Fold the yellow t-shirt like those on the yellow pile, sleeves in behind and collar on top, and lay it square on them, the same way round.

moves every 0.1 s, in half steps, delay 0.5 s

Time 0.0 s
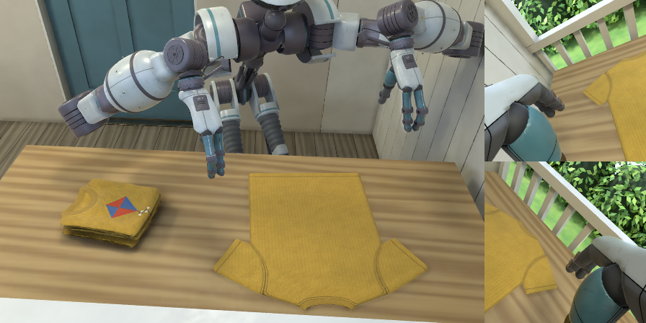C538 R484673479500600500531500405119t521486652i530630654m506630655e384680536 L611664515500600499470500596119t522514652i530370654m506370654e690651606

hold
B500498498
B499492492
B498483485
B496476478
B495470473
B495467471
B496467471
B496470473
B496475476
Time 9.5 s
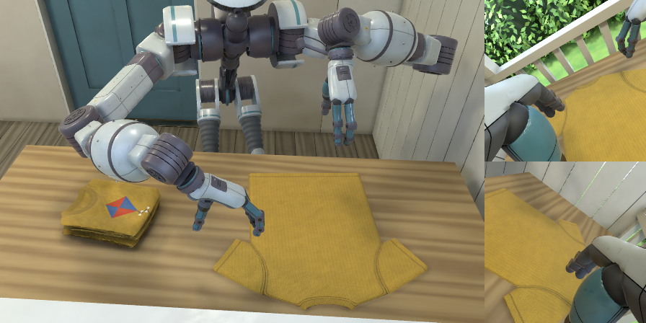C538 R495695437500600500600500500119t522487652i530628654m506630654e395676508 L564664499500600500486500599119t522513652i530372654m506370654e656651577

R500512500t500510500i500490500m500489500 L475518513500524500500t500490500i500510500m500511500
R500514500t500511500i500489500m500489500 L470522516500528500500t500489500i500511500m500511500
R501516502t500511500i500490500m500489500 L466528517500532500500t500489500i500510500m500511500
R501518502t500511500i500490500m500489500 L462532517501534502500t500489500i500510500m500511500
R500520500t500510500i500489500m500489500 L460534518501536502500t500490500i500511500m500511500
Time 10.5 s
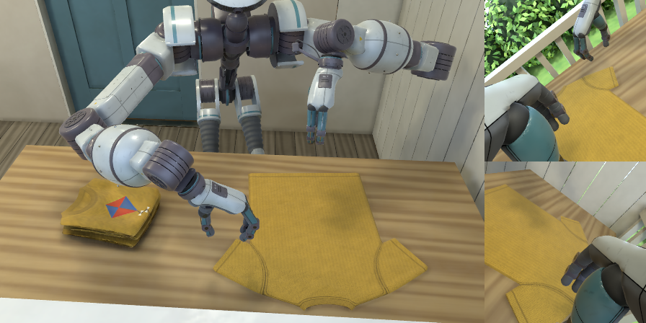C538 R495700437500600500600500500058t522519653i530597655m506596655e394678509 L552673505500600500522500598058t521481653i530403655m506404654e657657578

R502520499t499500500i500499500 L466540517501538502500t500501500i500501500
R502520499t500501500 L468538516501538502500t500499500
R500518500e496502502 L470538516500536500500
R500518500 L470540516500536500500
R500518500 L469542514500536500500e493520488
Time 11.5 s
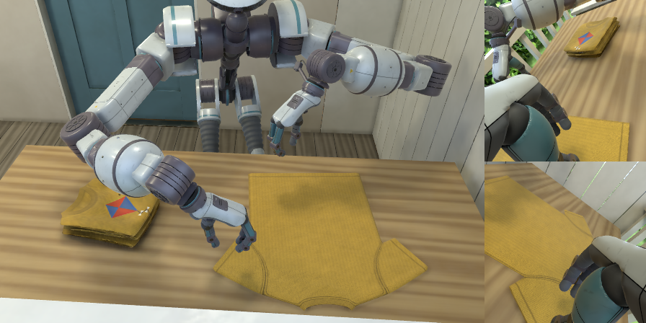C538 R496710437500600500600500500039t521528653i530587655m506587655e393682511 L534693514500600499578500562039t522472653i530413655m506413654e655669576

R500518500 L477548512500532500500
R499520498 L477548512501532502500
R500518500 L479546512500528500500e485522485
R500516500 L483542510500526500500
R500512500 L484536509500522500500
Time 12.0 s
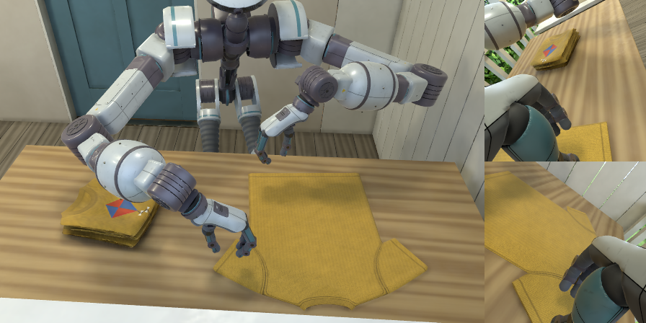C538 R496715437500600500600500500039t521528653i530587655m506587655e393685511 L527704518500600500593500537039t522472653i530413655m506413654e652675573

R500512500 L488532507500518500500
R501510502 L492524506500514500500
R500508500 L493520505500512500500
R500504500 L495512502500508500500
R500502500 L496508502500506500500
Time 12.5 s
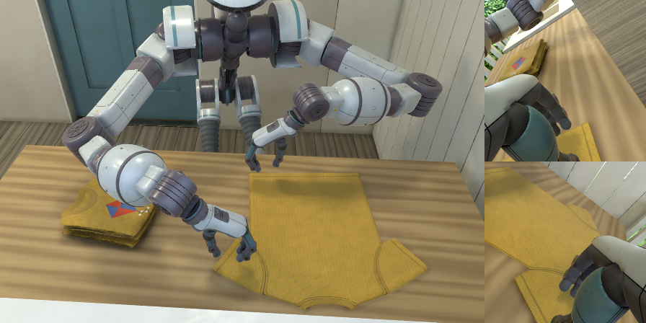C538 R496719437500600500600500500039t521528653i530587655m506587655e393687512 L521716521500600500599500511039t522472653i530413655m506413654e649682569

L498504501
hold
hold
R500504500 L500504500
R500508500 L497508499
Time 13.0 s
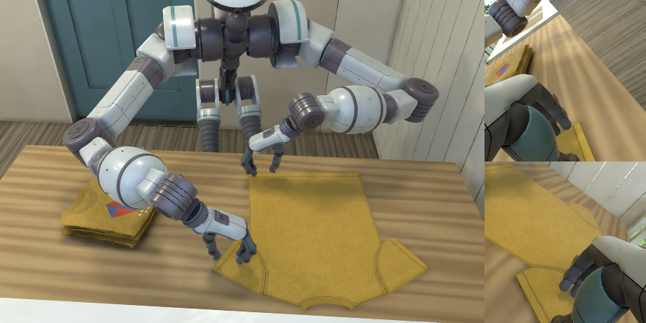C538 R496722437500600500600500500039t521528653i530587655m506587655e393689512 L519721522500600499600500501039t522472653i530413655m506413654e646686567

R499516503 L494514501
R499520503 L492518501
R499520503 L495520502
R500516500 L496518502
R500514500e496500502 L498514501
R500512500 L500512500
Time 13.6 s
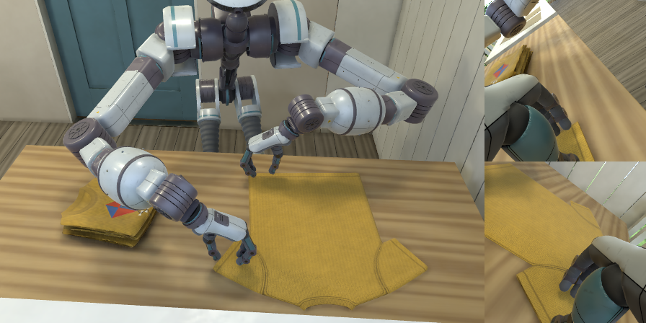C538 R496723437500600500600500500039t521528653i530587655m506587655e393689512 L519723522500600499600500500039t522472653i530413655m506413654e646687567

R500508500 L500508500
L500506500
R500502500
hold
hold
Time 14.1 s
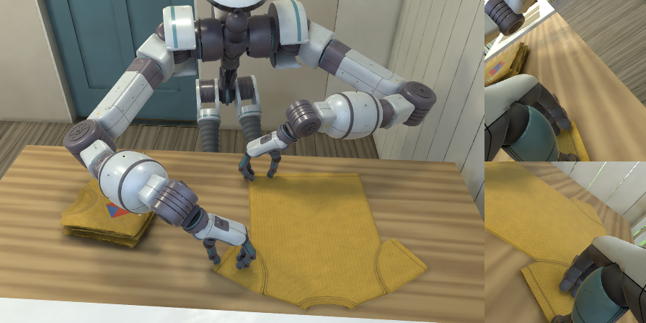C538 R496727438500600500600500500039t521528653i530587655m506587655e393691513 L518727523500600499600500500039t522472653i530413655m506413654e645689567

R500504500
R500506500 Lt500499500
Li500499499m500499500
hold
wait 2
R502502499t500502500i500498500m500498500 L502502499t500498500m500501500
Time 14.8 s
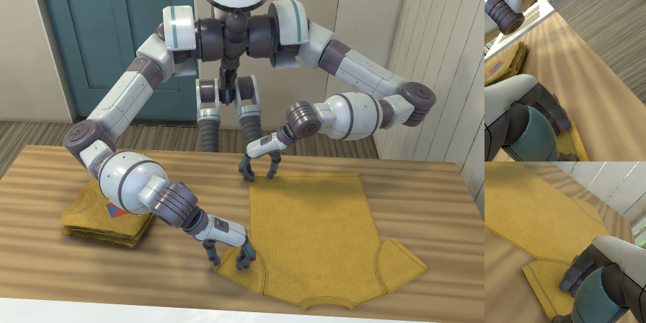C538 R496728438500600500600500500039t521528653i530587655m506587655e392691513 L517728523500600499600500500039t521472653i530413655m506413654e645690567

R504502500t500505499i500496499 L504502498t500496500i500503501m500504500
R506504499t501516497i500489498m500495499 L506502499
R506504499t502526493i500482495m500491497 L506502499t500495500i500504500m500505500
R504502500t503529490i500481494m500490496 L506502499i500505500e504492505
R504500500t502521492i500485495m500491497 L506502499t501490497i500507498m500503499
R504498500t501512496m500494499 L506502499t502479494i500514497m500506498
R506500499t502512496i500490497m500496500 L504502500t503469489i500520493m500510496
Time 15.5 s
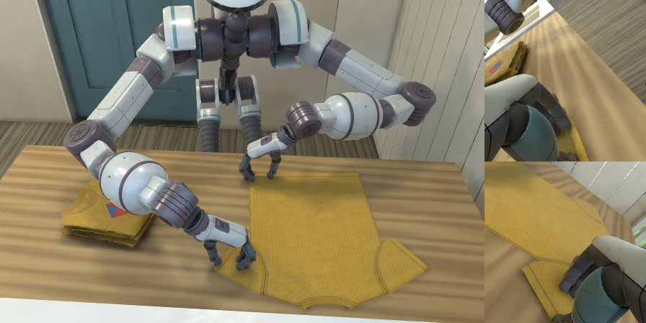C538 R496729438500600500600500500033t521531653i530584654m506585654e393691513 L518728523500600499600500500036t522469653i530413655m506415654e645690567

Rt502513495i499487496m500496500 L504500500t502476491i500515495
R504500500t502514495i499486496m500496500 L504500500t502485494i500511496m500507498
R504500500 L506500499t502486494
R506500499t502515495i500484495m500496500 Lt502485495i499513496m500504500
R506500499t502517493i500483494m500495499 L504500500t502484494i499515495m500504500
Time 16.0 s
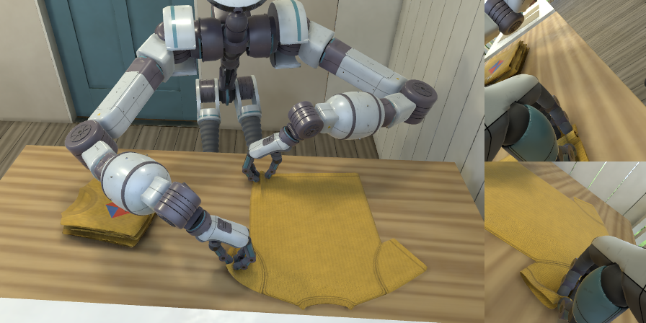C538 R498729438500600500600500500000t523553647i530571651m506573651e394691513 L520728523500600500600500500009t523453650i530426652m506422653e646689568

Rt503518493i499482494 L504500500t502484494i499516495m500504500
R504500500t503519492i499481493m500495499 L504500500t502482493i500517494m500505499
Rt503520492 Li500518493
Rt503521491i499480492m501495498 L502502499t502481492i500519493m500505498
Rt503522491m501495498 Lt502480491
